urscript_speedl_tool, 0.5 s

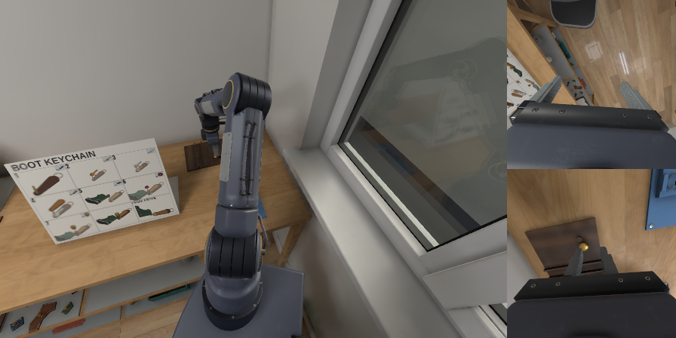R -166 622 616, 0 100 0, 20 0 -98, 32. L -457 248 -193, 0 100 0, -22 0 -98, 110. Base. Head -77 51. Camera 700, 0 77 63, 100 0 0

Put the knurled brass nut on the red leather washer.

speedl(in_tool([-0.013, -0.032, 0.043, 0.00, 0.00, -0.31]), a=5) # right
rq_move(182) # right
speedl(in_tool([0.000, 0.000, 0.000, 0.00, 0.00, 0.00]), a=5) # left
rq_move(0) # left
set_base([0.000, 0.000, 0.000])
set_head([0.00, 0.00])
